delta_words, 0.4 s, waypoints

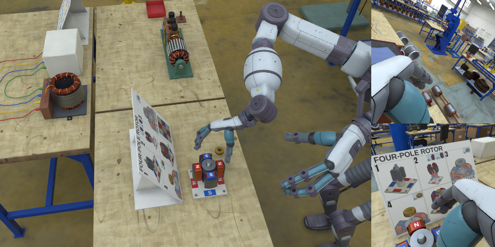R 105 1085 784, -28 83 -48, -86 0 51, 108, tips 21 -5 153, 33 122 155, 9 124 154. L 249 691 472, -83 52 19, 21 -3 98, 119, tips 21 14 152, 30 -130 154, 6 -130 154. Base. Camera 1267, 0 76 65, 100 0 0

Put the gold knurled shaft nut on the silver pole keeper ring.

R right 15 down 21 away 42 tipaway 10 ccw 15 tipright 4 close 33t500518500i500483500m500482500 L right 0t500500500 B500500500
